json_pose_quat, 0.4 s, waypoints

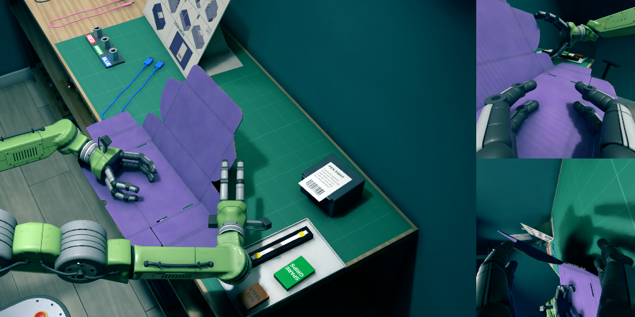R 679 -183 893, 51 84 -20, -10 -17 -98, 126, tips 18 -74 147, 18 74 147, -18 73 146, -18 -74 147. L 513 -3 830, 49 -85 -19, -86 -51 6, 60, tips 18 38 147, 18 -38 147, -18 -36 146, -18 38 147. Base. Camera 205 -1008 2033, 35 58 -73, 86 -51 0
{"right": {"position": [0.679, -0.183, 0.893], "rotation": [0.609, -0.746, 0.207, -0.171], "gripper": 0.126, "thumb": [0.018, -0.074, 0.147], "index": [0.018, 0.074, 0.147], "middle": [-0.018, 0.073, 0.146], "ring": [-0.018, -0.074, 0.147]}, "left": {"position": [0.513, -0.003, 0.830], "rotation": [0.334, 0.680, -0.366, 0.541], "gripper": 0.060, "thumb": [0.018, 0.038, 0.147], "index": [0.018, -0.038, 0.147], "middle": [-0.018, -0.036, 0.146], "ring": [-0.018, 0.038, 0.147]}, "base": [0.000, 0.000, 0.000]}

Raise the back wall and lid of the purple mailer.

{"right": {"position": [0.655, -0.168, 0.913], "rotation": [0.650, -0.719, 0.182, -0.166], "index": [0.018, 0.074, 0.146]}, "left": {"position": [0.511, -0.005, 0.818], "rotation": [0.343, 0.689, -0.360, 0.527], "thumb": [0.018, 0.037, 0.147], "middle": [-0.018, -0.047, 0.147]}}
